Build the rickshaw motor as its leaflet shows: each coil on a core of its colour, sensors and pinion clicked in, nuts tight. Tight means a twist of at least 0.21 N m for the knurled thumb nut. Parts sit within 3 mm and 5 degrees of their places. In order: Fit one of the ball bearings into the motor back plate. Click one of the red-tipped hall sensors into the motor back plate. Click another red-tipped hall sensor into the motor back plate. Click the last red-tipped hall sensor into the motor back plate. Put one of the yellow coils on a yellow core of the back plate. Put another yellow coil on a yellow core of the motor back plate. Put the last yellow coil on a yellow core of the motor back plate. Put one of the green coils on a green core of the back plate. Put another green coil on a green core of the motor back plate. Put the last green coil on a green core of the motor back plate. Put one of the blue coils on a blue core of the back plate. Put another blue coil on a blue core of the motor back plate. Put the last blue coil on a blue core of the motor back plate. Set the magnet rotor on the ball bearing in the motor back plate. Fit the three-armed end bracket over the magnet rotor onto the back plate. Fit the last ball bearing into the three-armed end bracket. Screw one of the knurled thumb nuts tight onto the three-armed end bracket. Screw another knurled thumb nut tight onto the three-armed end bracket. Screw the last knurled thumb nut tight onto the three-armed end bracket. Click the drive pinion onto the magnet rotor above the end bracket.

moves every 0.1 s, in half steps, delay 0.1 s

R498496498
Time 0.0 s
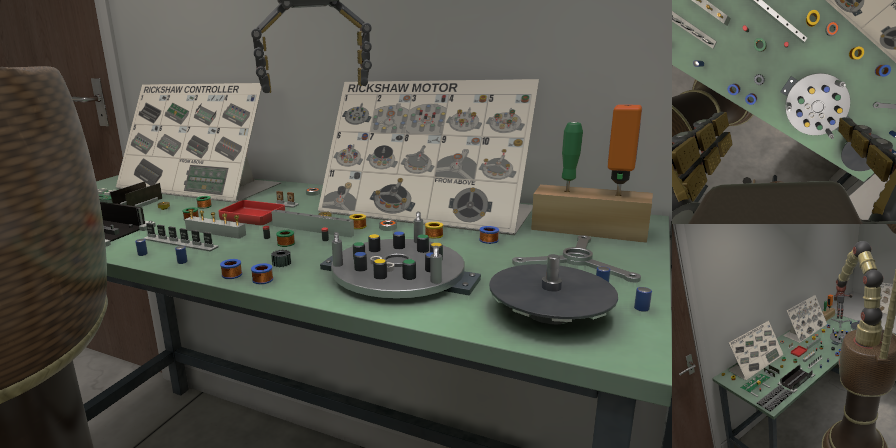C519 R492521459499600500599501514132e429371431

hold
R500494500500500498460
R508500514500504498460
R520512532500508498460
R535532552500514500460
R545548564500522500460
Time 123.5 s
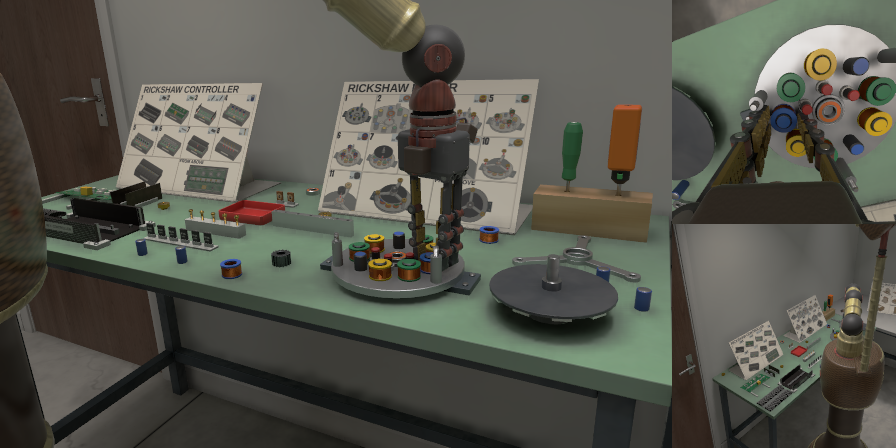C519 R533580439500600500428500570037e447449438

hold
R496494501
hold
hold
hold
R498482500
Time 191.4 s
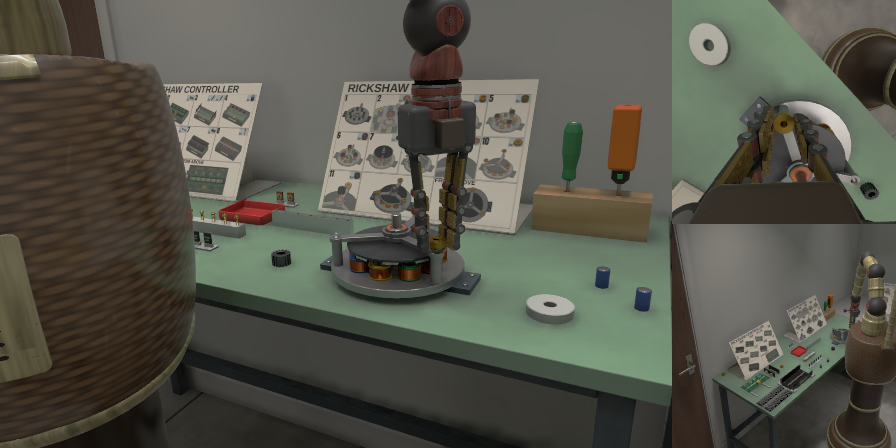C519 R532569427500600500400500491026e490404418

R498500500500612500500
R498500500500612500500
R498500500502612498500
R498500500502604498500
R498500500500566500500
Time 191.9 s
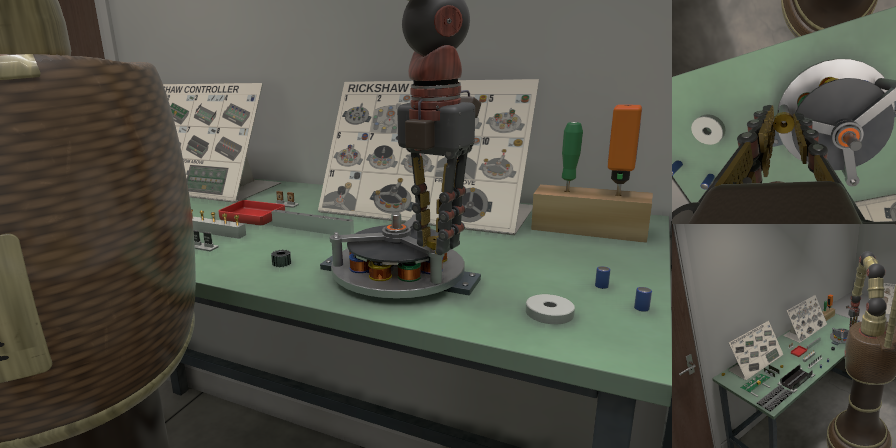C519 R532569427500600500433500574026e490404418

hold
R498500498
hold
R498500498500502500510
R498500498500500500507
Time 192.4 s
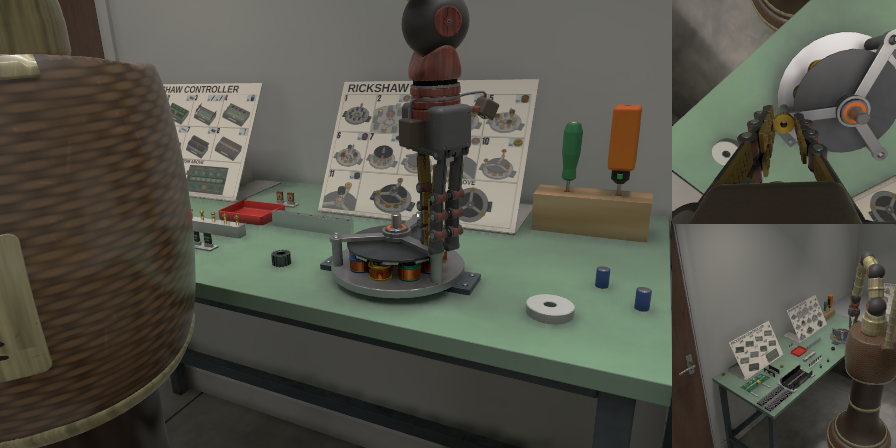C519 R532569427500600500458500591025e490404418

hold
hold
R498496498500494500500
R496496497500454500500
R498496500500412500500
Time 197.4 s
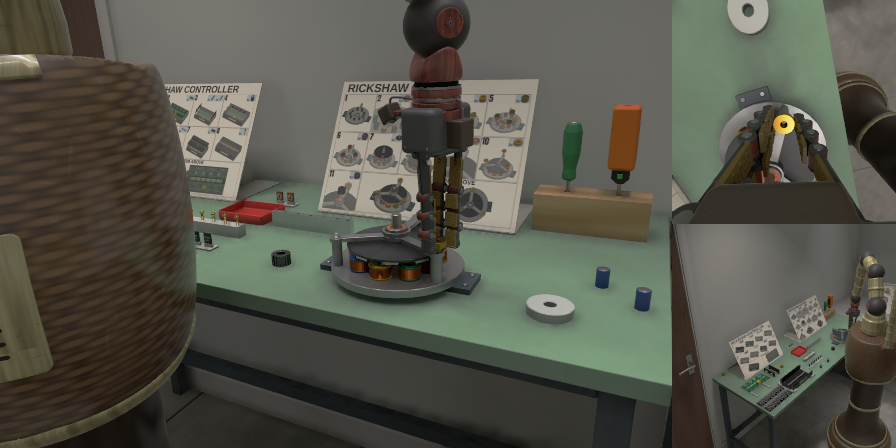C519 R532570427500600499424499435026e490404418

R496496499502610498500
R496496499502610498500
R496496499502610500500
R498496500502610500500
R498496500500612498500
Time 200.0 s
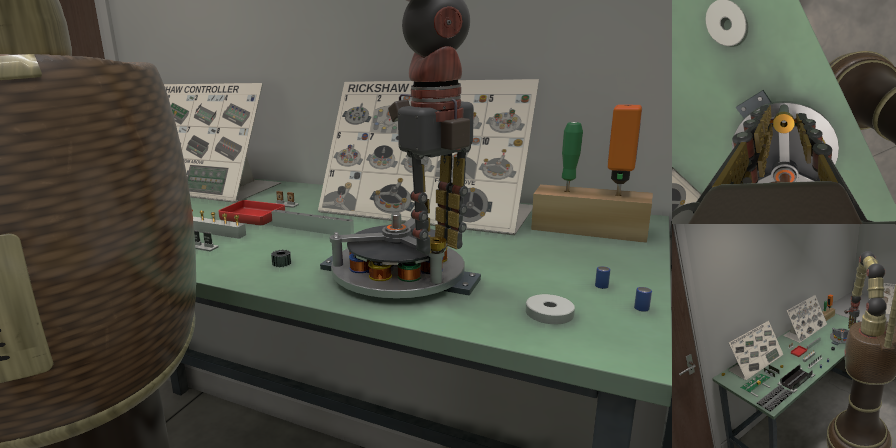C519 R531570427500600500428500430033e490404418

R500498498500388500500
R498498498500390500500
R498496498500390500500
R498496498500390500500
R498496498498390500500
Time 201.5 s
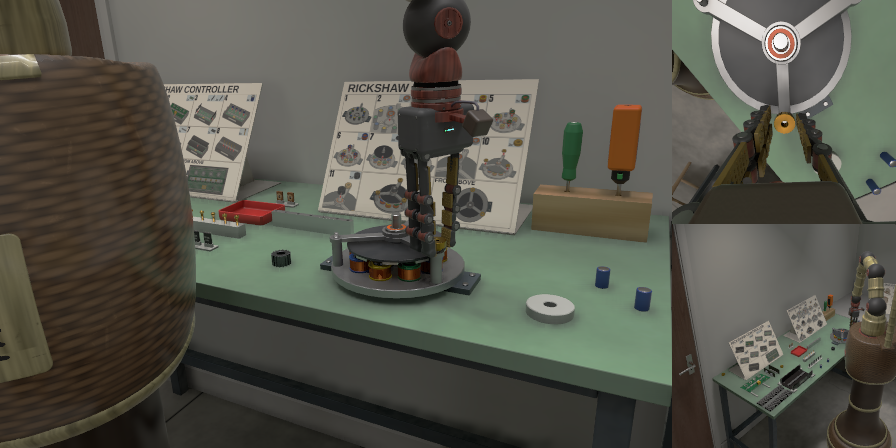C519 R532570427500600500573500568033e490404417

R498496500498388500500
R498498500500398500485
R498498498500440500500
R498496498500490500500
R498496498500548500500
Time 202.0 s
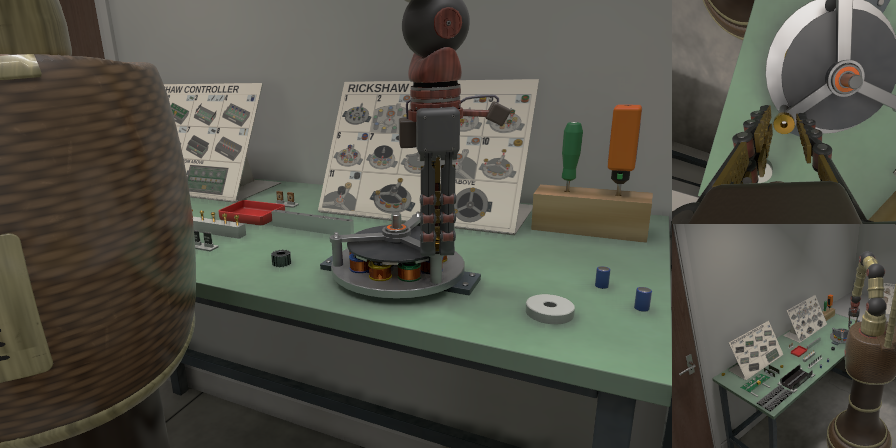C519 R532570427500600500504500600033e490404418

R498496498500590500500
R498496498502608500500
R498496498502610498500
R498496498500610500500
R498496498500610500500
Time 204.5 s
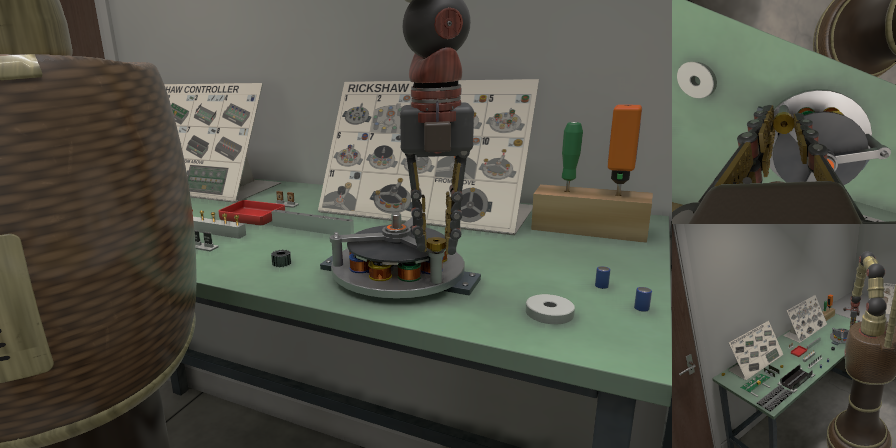C519 R532570427500600500405500531025e490404418

R498494500502610498500
R498494500502602498510
R498494498500562500507
R498494498500520500500
hold
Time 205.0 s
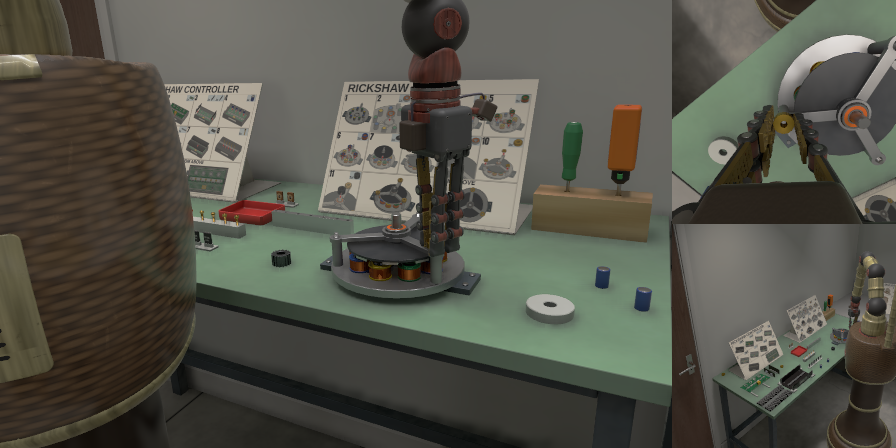C519 R532570427500600500455500589027e490404418

R498498498500500500500
hold
hold
hold
hold
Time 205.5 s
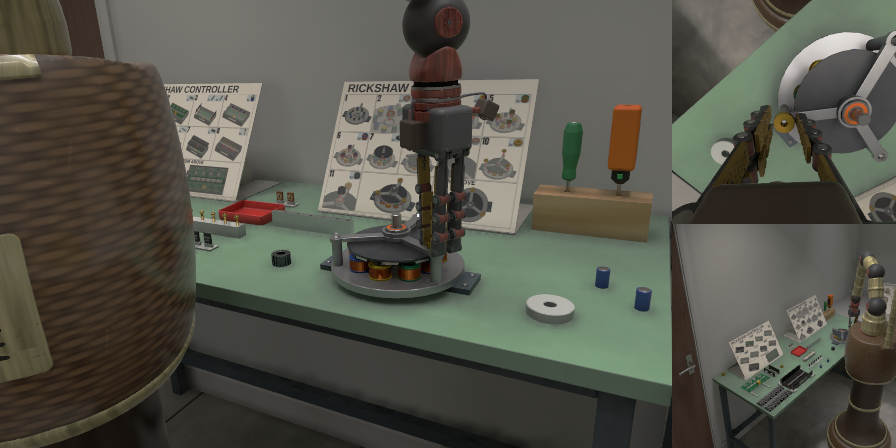C519 R532570427500600500456500590033e490404418

R496496499500454500500
R498496498500408500500
R498496498500390500500
R498498498500390500500
R498498498500390500500
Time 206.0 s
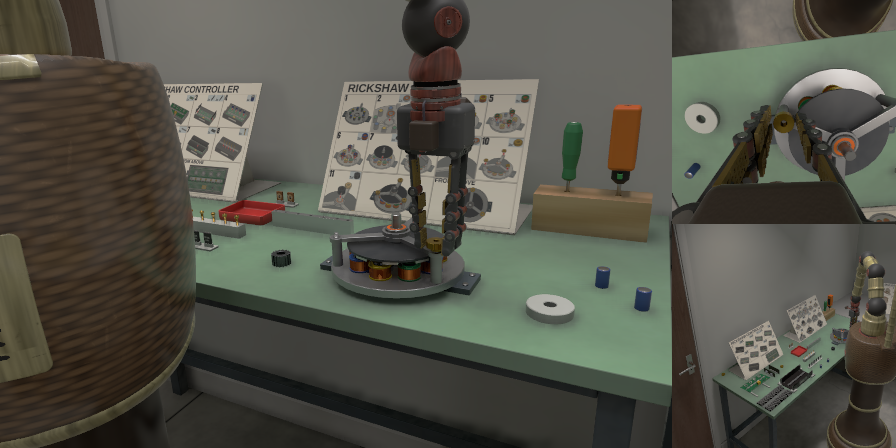C519 R532570427500600500407500536033e490404418

R498496498500390500500
R498496498500390500500
R498496500500390500500
R498498500500390500500
R498498498500390500500
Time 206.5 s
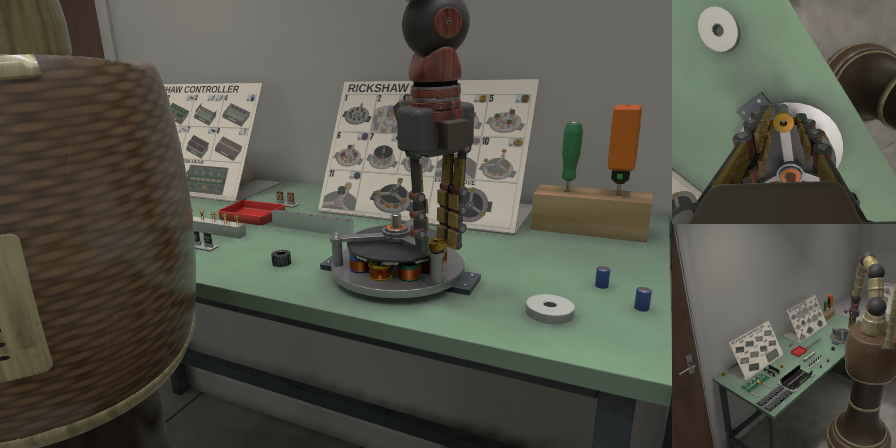C519 R532569427500600500422500438033e490404418

R498498498498390500500
R498496498498390500500
R498496498500388500500
R498496498500388500500
R498498498500390500500
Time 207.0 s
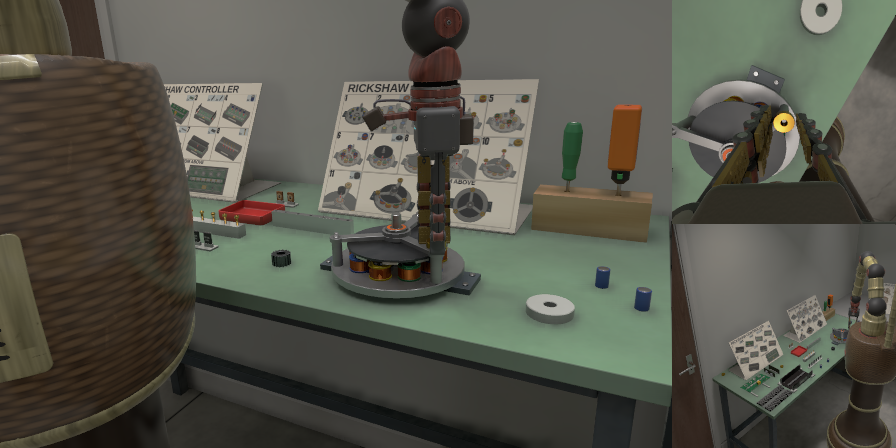C519 R532570427500600500504500400033e490404418

R498496498500390500500
R498496498500390500500
R498496498500390500500
R498498498498390500500
R498498500498390500500
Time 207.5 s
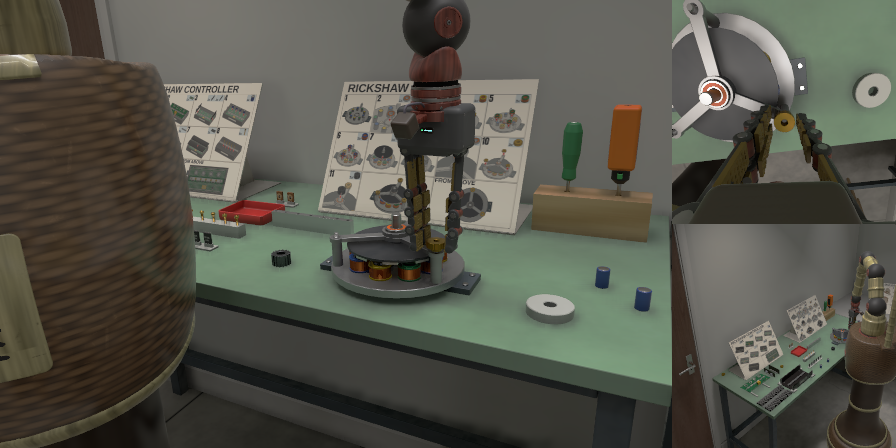C519 R532570427500600500593500462033e490404418

R498498500500390500500
R498496498500390500500
R498496498500390500500
R498496498500390500500
R498496498500390500500
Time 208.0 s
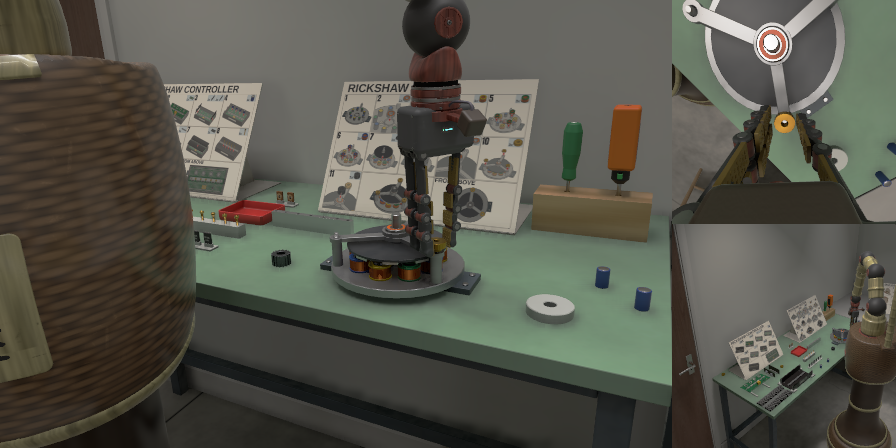C519 R532570427500600500580501560033e490404418

R498496498500390500500
R498498500500390500500
R498498500500398500485
R498496498500438498500
R498496498500490498500
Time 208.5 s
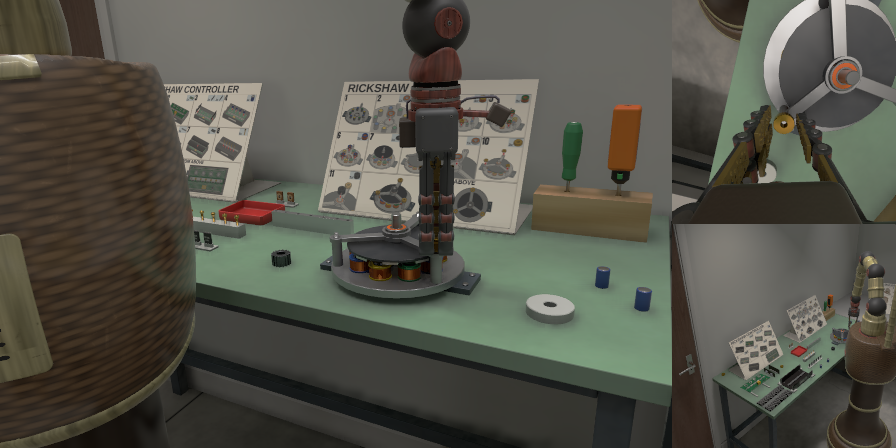C519 R532570427500600500504500600032e490404418

R498496498500548500500
R498496498502590500500
R498496498502608500500
R499496496500610500500
R499496496500610500500
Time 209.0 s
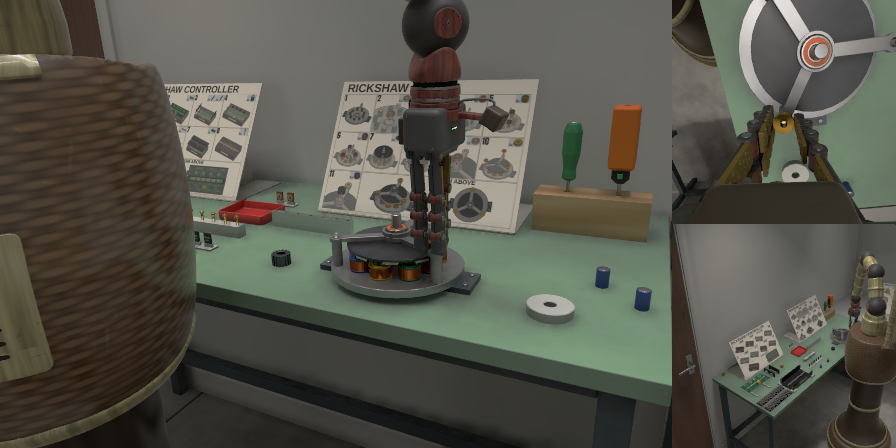C519 R532570428500600500571500571026e490404418

R499496496500610500500
R497496495500610500500
R497496495500610500500
R497496495502612500500
R497496495502612500500
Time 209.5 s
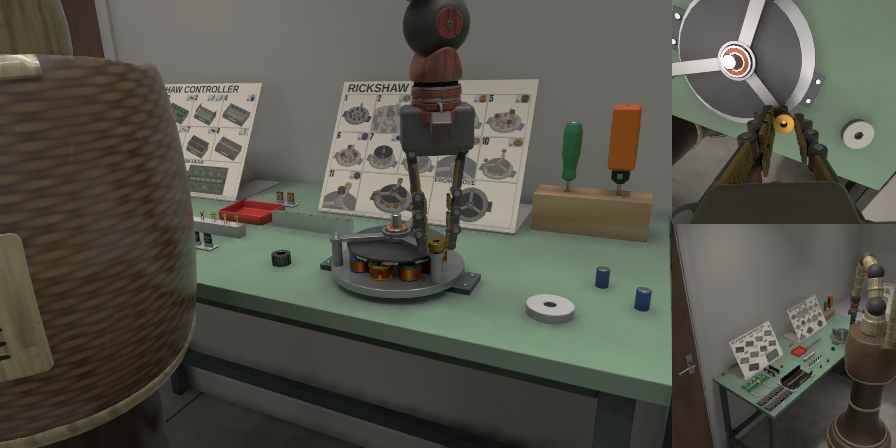C519 R532570428500600500597500475026e490404418

R497496495500610500500
R494496497500610500500
R494496497500610500500
R494496497500610500500
R494496497500610500500
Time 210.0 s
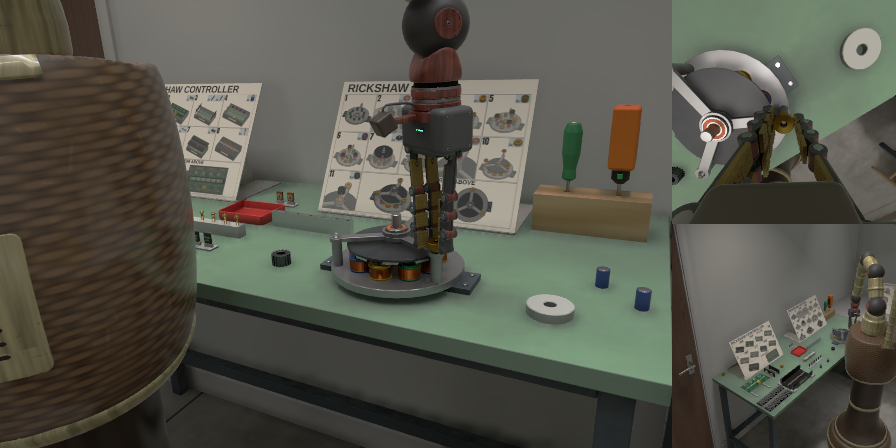C519 R532570427501600500538500407026e490404418

R494496497502610500500
R494496499502610500500
R494496499502610500500
R496496499502610500500
R496496499502610500500
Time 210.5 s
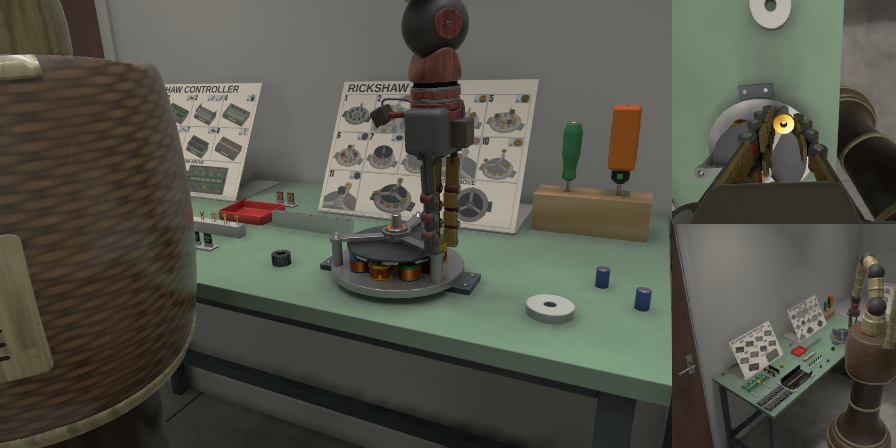C519 R532570427501600499440500420026e490404418

R496494499502610500500
R496494499502612500500
R496494499502612500500
R498494500502610498500
R498494500502610498500
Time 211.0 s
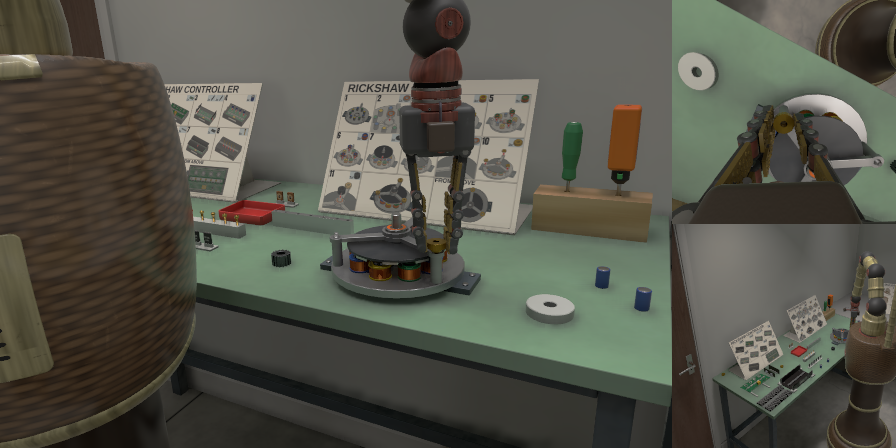C519 R532570427500600500402500521026e490404418

R498494500502610498500
R498494500500610500500
R498494500500602500510
R498494500500562500507
hold
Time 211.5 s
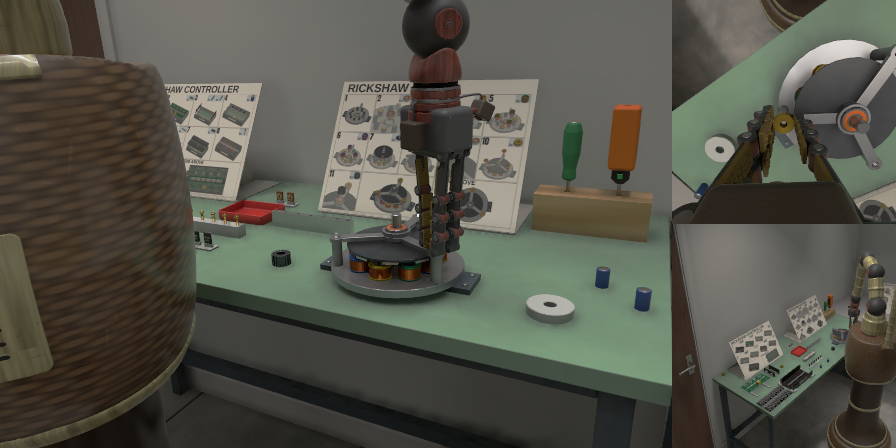C519 R532570427500600500455500589026e490404418

hold
hold
hold
R498498498
hold
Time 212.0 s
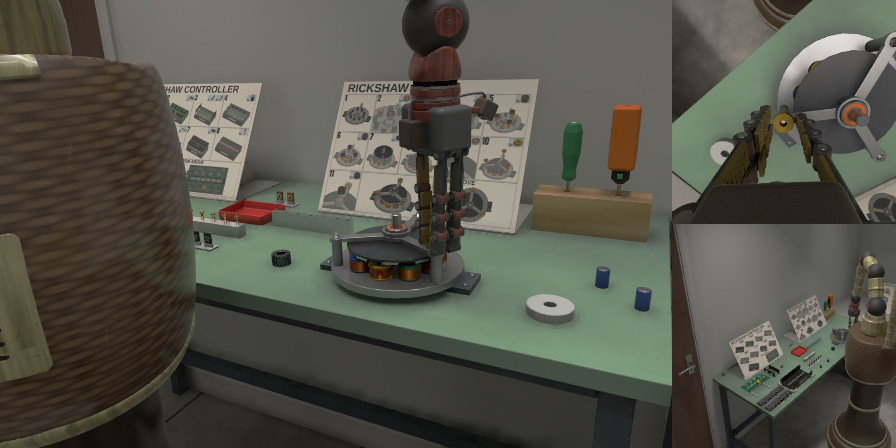C519 R532569427500600500455500590033e490404418

hold
hold
R498498498500454500500
R498498498500408500500
R498496498500392500500
R496496497500390500500
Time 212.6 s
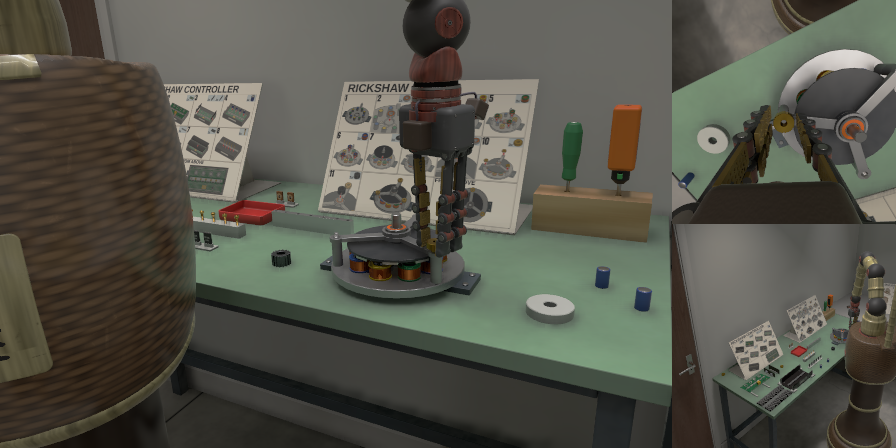C519 R532570427500600500422500562033e490404418

R498496498500390500500
R498496498500390500500
R498496498500390500500
R498498498500390500500
R498498498500390500500
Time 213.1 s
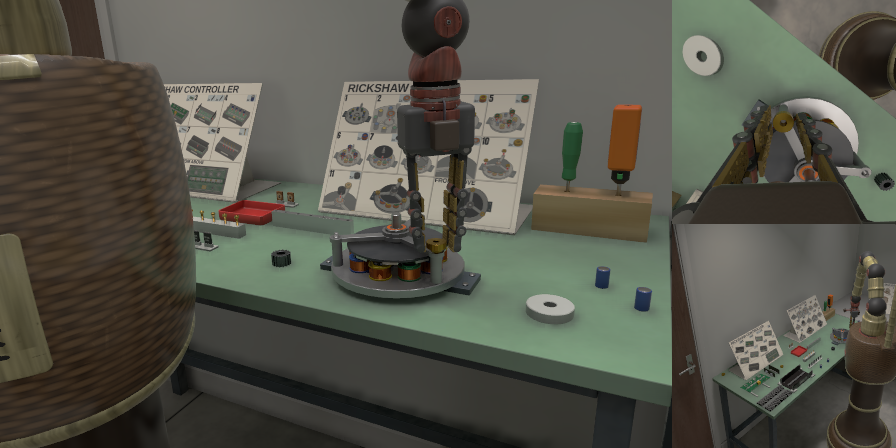C519 R532569427500600500403500474033e490404418

R498496498500390500500
R498496500500390500500
R498496500500390500500
R498498498500390500500
R498498498498390500500
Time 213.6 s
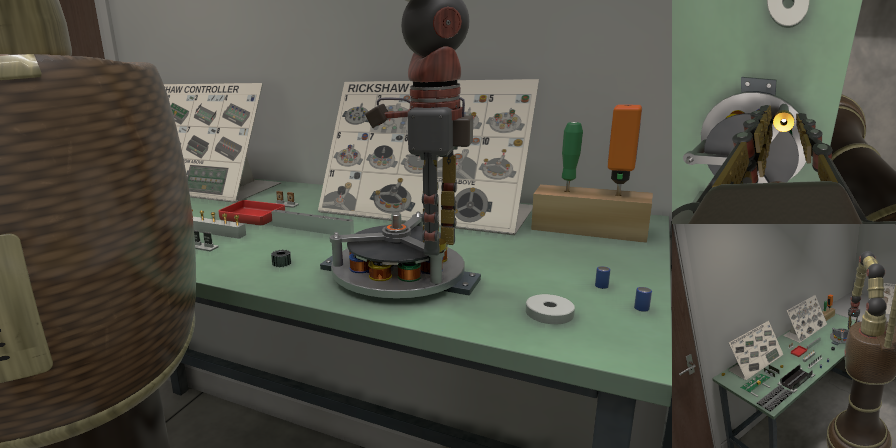C519 R531569427500600500483500401033e490404418

R498498498498390500500
R498496498500390500500
R498496498500390500500
R498496498500390500500
R498496500500390500500
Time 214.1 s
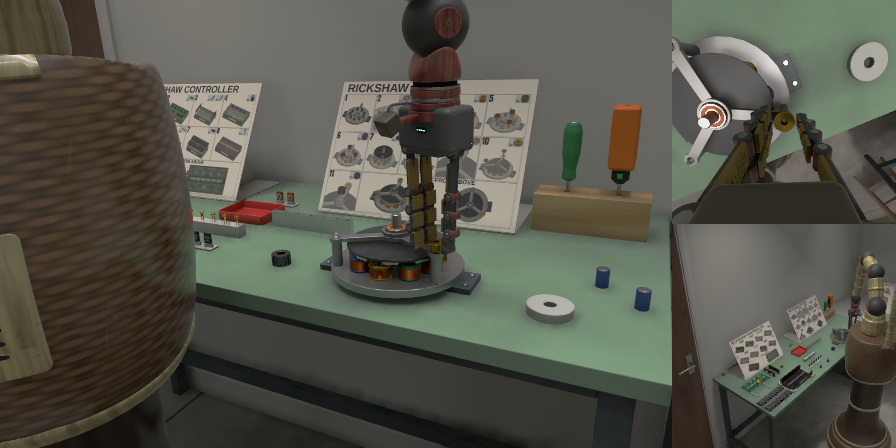C519 R531570427500600500576500435033e490404418

R500498498500390500500
R500498498498390500500
R498496498498390500500
R496496499500390500500
R498496500500390500500
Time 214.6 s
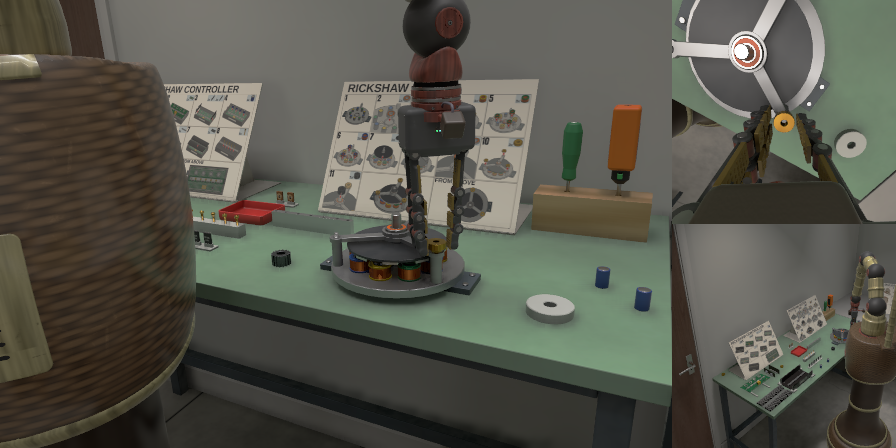C519 R532570427500600499597500522033e490404418

R498496498500390500500
R498496498500390500500
R498498498500390500500
R498498498500398500481
R498496498500438500500
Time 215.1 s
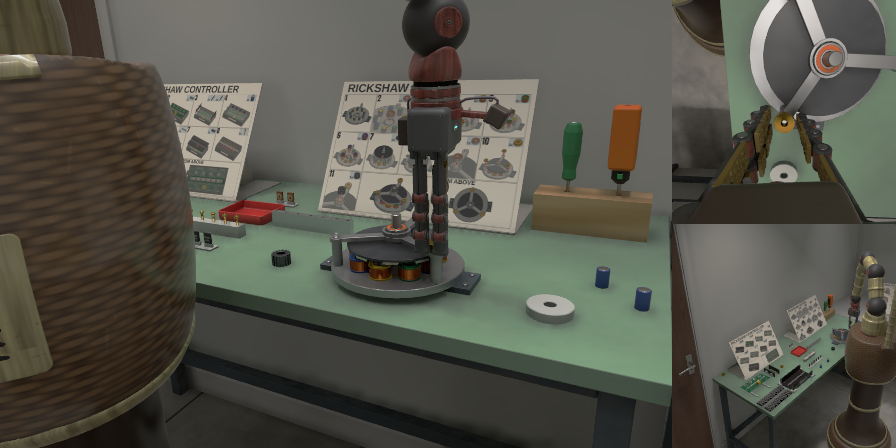C519 R532570427500600500521500598033e491404418

R498496498500490500500
R498496498500546498500
R498496500502586498500
R498494500502604500500
R498494498500606500500
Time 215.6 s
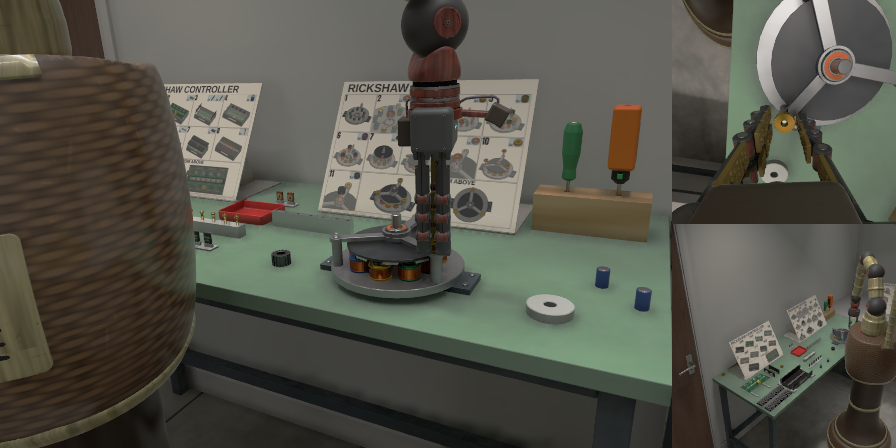C519 R532569427500600500537500593033e490404418

R498494498500606500500
R496496497500606500500
R496496497502606500500
R496496497502608500500
R496494497500608500500
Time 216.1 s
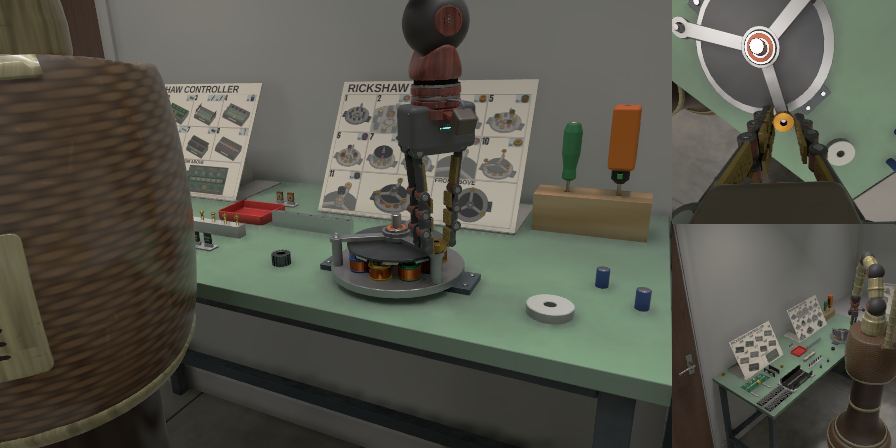C519 R532569427500600500600500510026e490403418

R496494497500606500500
R496494497502606500500
R496494497502608500500
R496494497502608500500
R496494499502606500500
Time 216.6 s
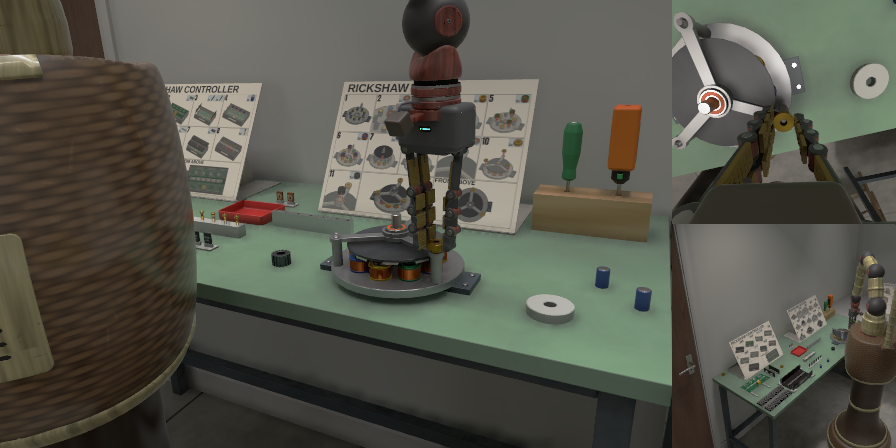C519 R532569427500600500561500421026e490403418

R496494499502606500500
R496494499502608500500
R496494499502608500500
R496494499502606500500
R496494499502606500500
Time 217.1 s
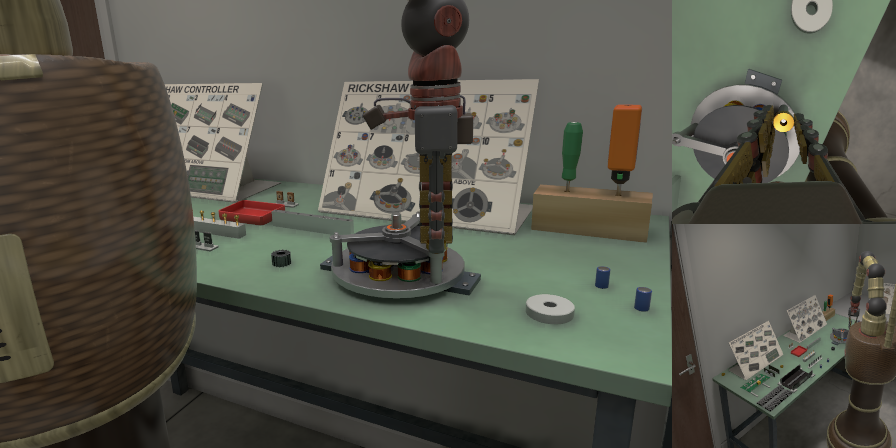C519 R532569427500600499476500403026e490403418

R498494500502608500500
R498494498502608500500
R498496498502608500500
R498496498500610498500
R498496498500610498500
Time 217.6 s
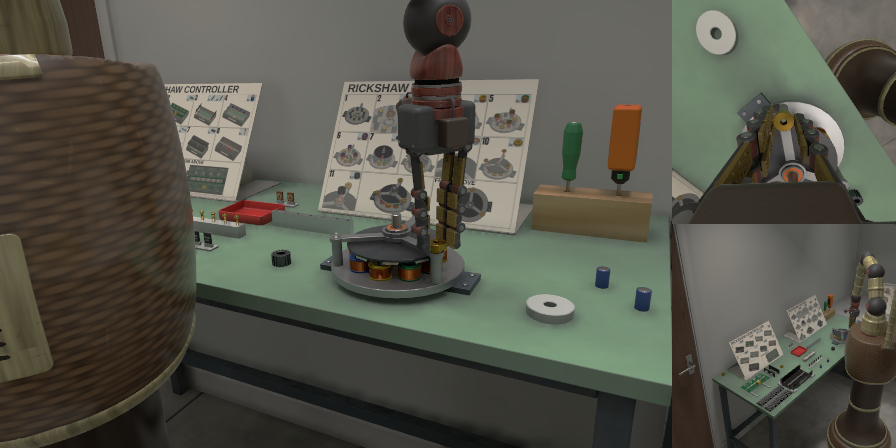C519 R532569427500600500403500478027e490403418

R496496497500608500500
R498496498502608500500
R498496498502608500500
R496496497500602500500
R498496498500564500500
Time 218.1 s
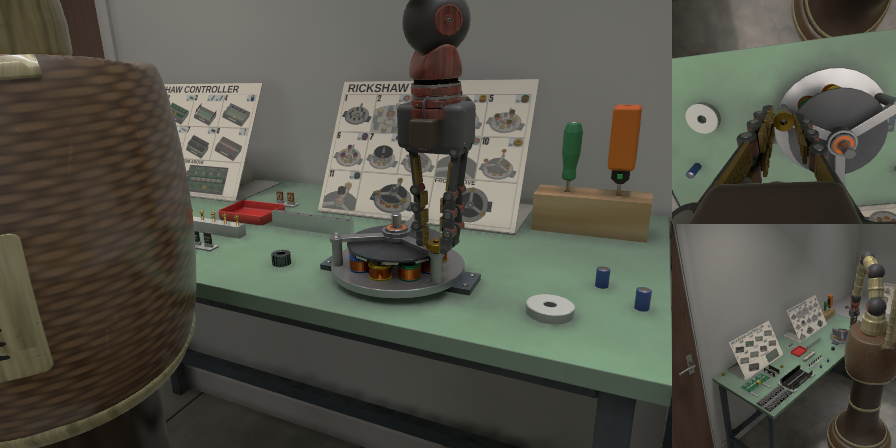C519 R532569427500600500429500570027e490403418

hold
R496498497500506500500
hold
hold
R496498497500502500510
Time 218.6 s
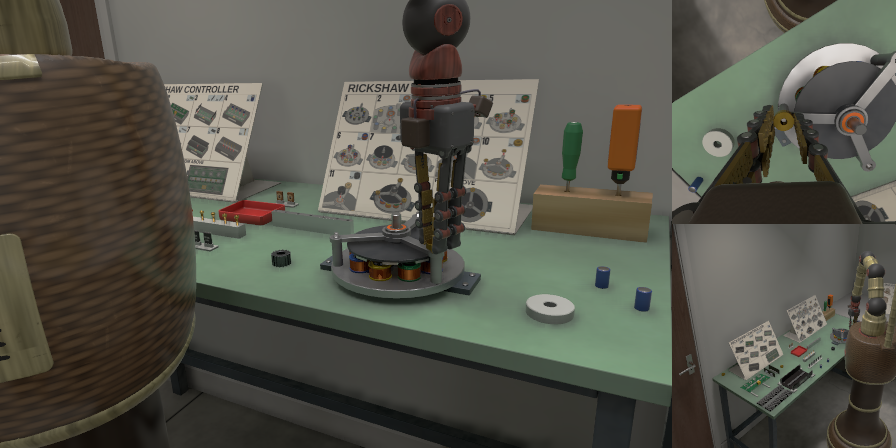C519 R532569427500600500443500582026e490403418

R496498497500500500507
hold
hold
hold
hold
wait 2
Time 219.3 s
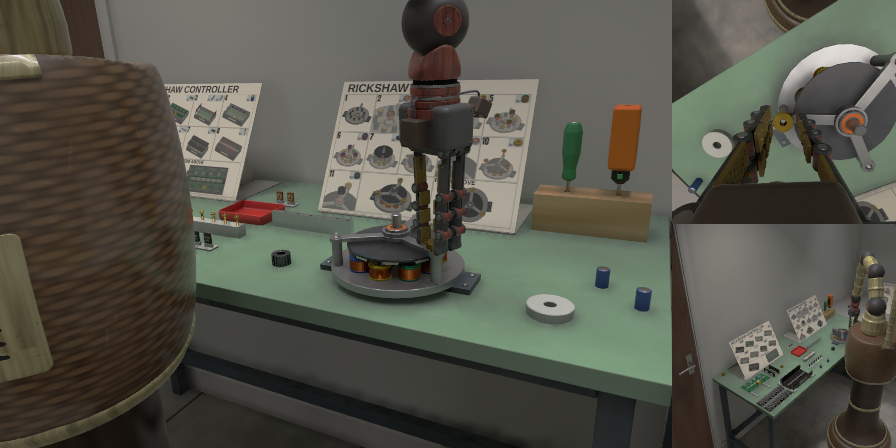C519 R531569427500600500443500582033e490403418

hold
hold
R498482498
R496464499
R488442508500488500500
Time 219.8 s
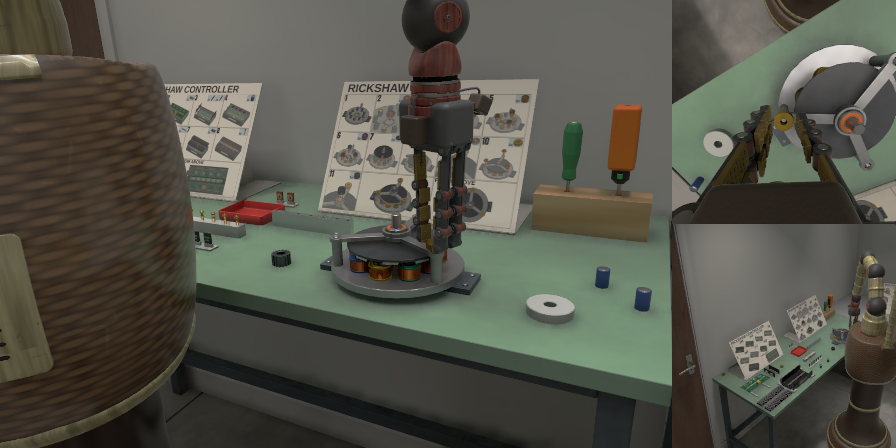C519 R532566427500600500443500582033e488400417

R474430517500476500504
R461434533500468500500
R447448545500464500500
R439464551500462502500
R436474555500462502500
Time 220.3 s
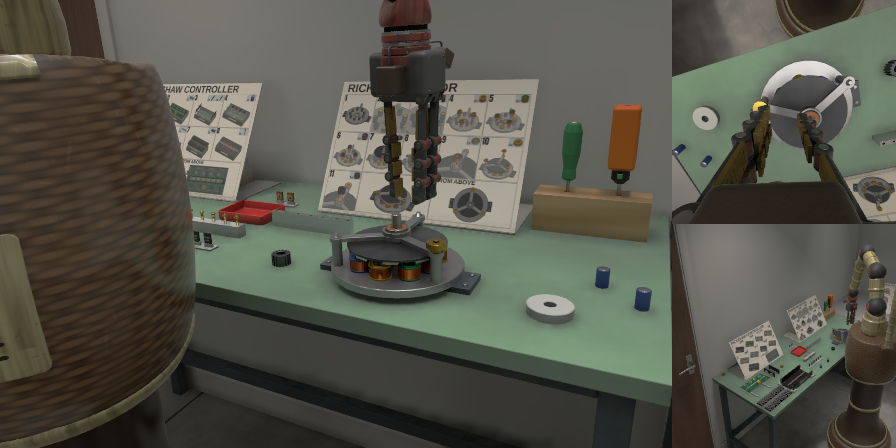C519 R521551437501600500422501562037e476387422

R434482556500460502500
R432486556500460502500
R432490556502462502500
R432494558502462500500
R432498558502462500500
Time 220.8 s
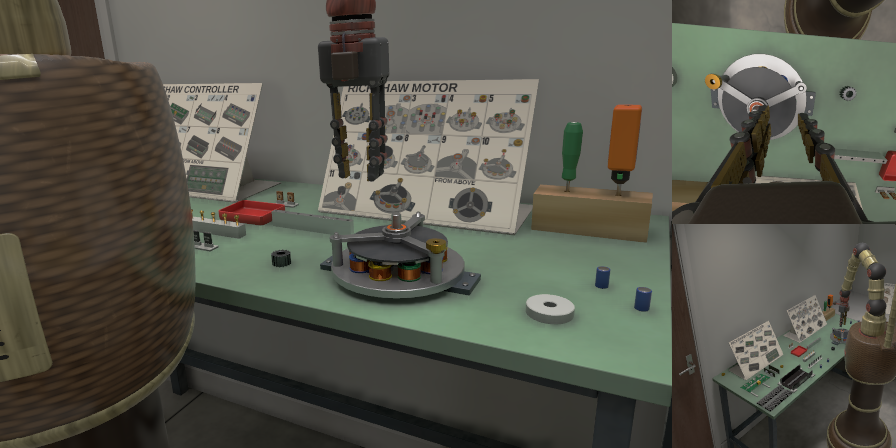C519 R505548452500600499406501534037e467383430

R432500558502462502500
R432502558502462502500
R434504558502462502500
R432506558502462502500
R432506558502462500500
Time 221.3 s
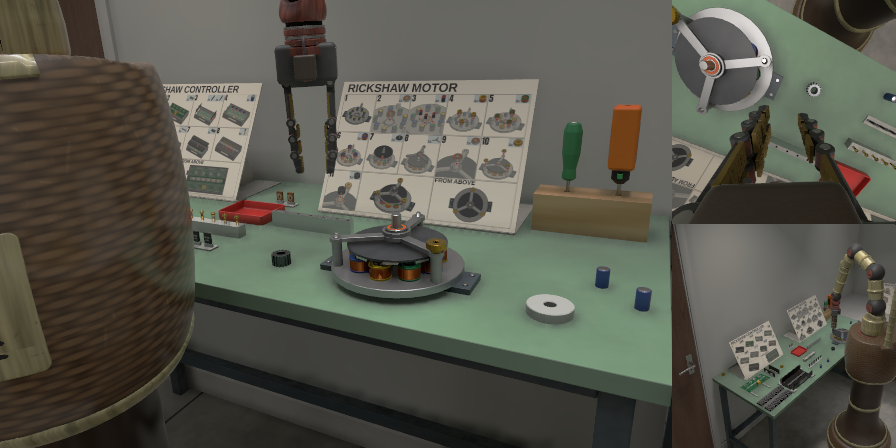C519 R487549468500600499400500498037e458382441

R432504558502462500500
R432504558502462502500
R432506558502462502500
R432506556502462502500
R432506558502462502500
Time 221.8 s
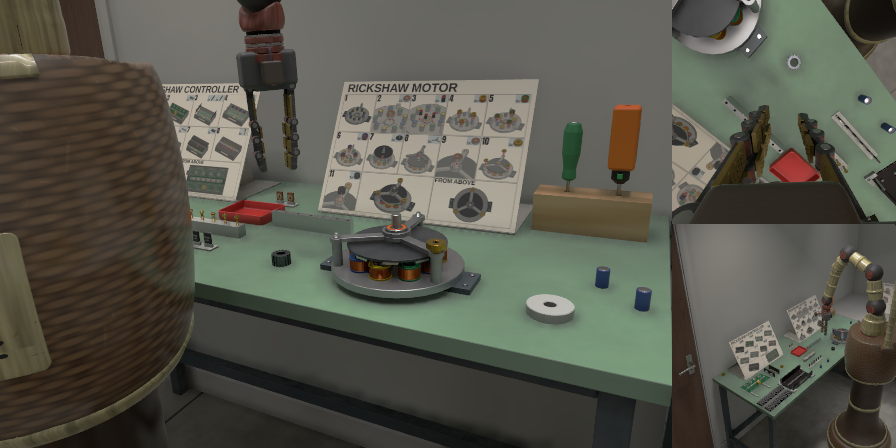C519 R468551486501600499408500460037e446384454

R432506558502462502500
R432506558502462500500
R432506558502462500500
R432506558502462502500
R432506556500462502500
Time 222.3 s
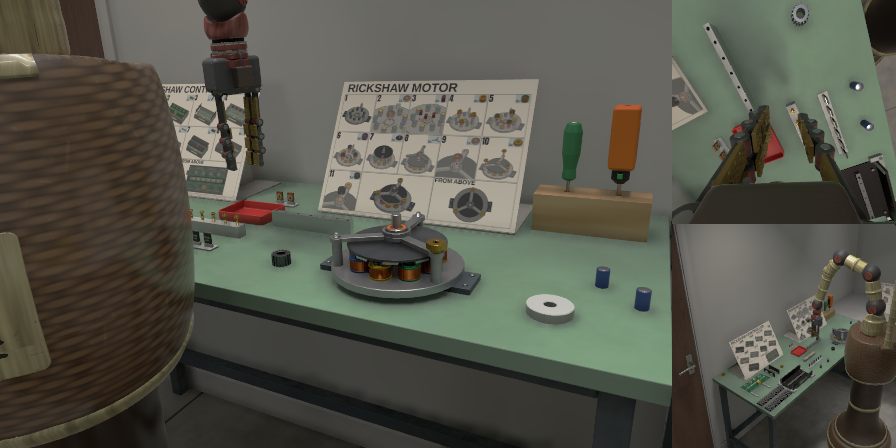C519 R452553501501600499425500433037e437387462

R434504558502462502500
R432506558502462502500
R432506558502462500500
R432506558502462500500
R432506558502462502500
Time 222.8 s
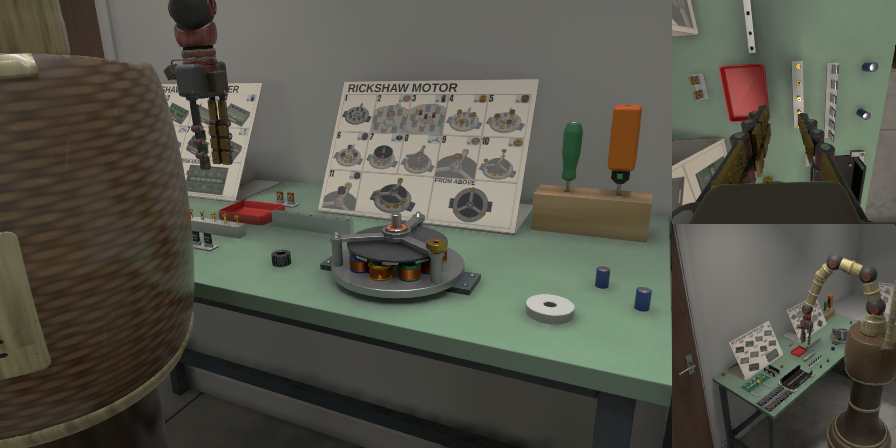C519 R434555517501600499454500411037e425391471

R432508556502464502500
R434510556502464502500
R434512556500462500500
R434514556502462500500
R434516556502462502500
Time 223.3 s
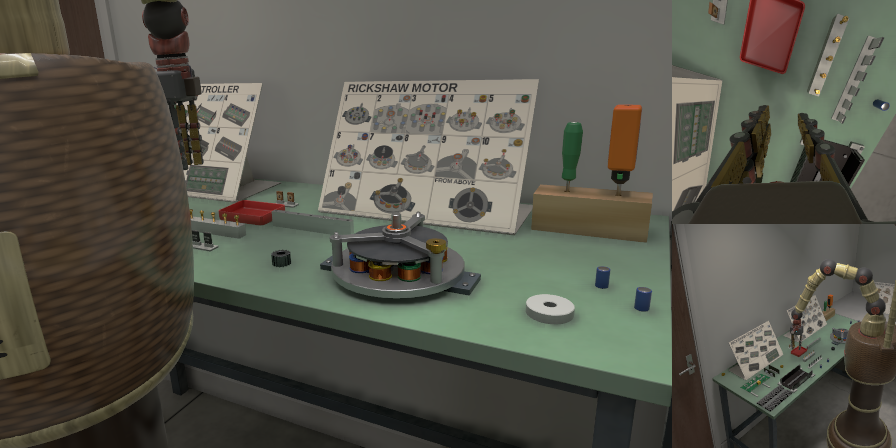C519 R416559533501600499487499401037e414397480

R436520555502462502500
R438524555502462500500
R441532552502462500500
R444540548502462502500
R453550542502464502500
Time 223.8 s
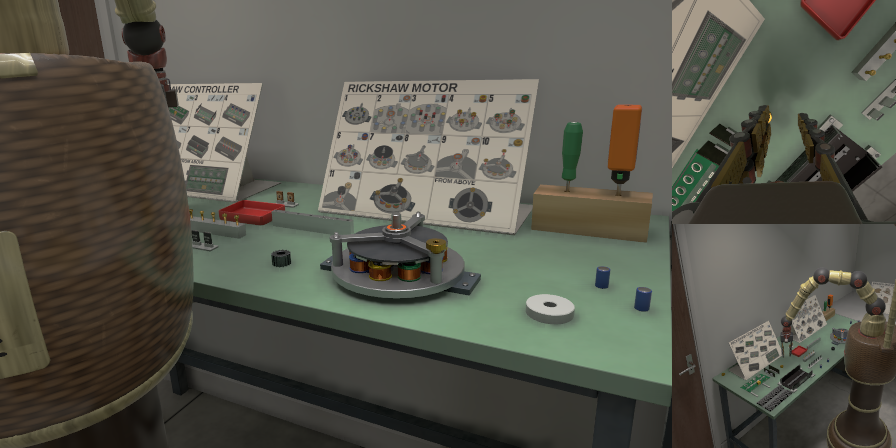C519 R398568550500600499527499404037e402411491

R463558532502466500500
R478550518502476500500
R493534507502486500500
R502514500
R503504496
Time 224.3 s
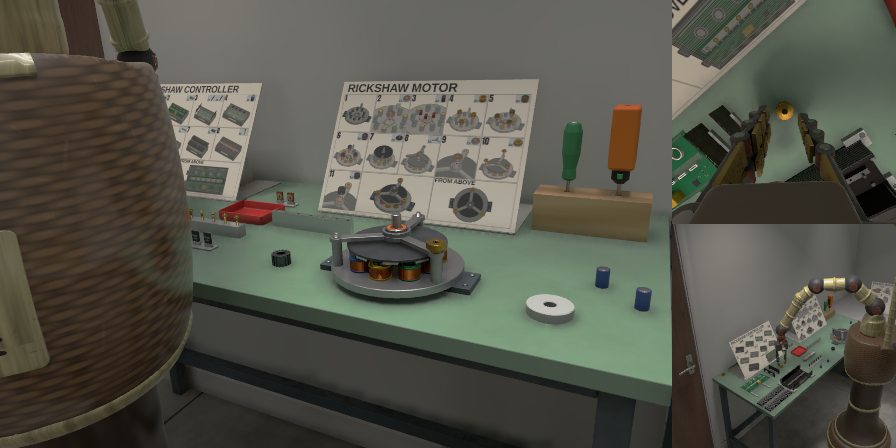C519 R392580555501600499545499411037e398422496

hold
hold
hold
R502496498
R504496499
hold
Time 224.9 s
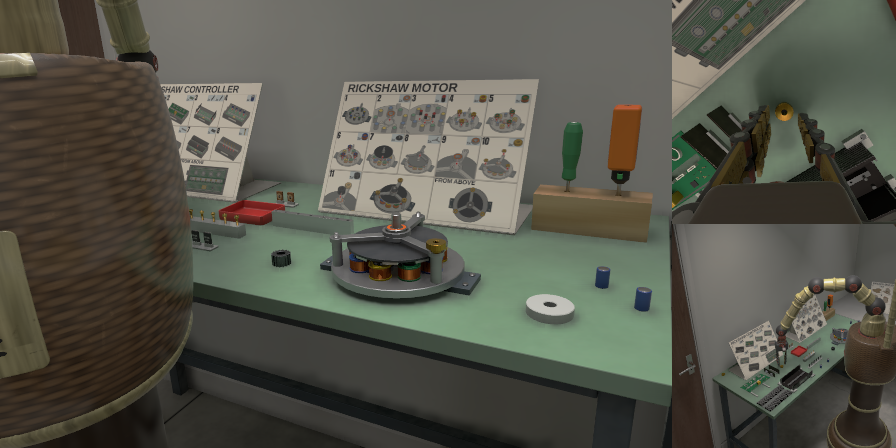C519 R393580555500600500544500410037e399422496

hold
hold
R506500499
R508506502
R506516501
